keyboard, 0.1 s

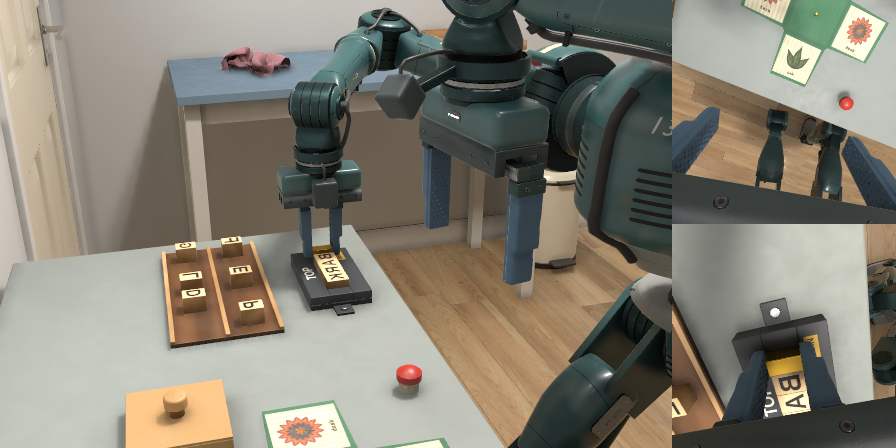R -31 466 1023, 0 100 0, 97 0 24, 29. L 109 263 588, 0 100 0, -40 0 92, 110. Base. Camera 502, -1 39 92, 100 2 0

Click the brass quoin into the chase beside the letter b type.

R> z16
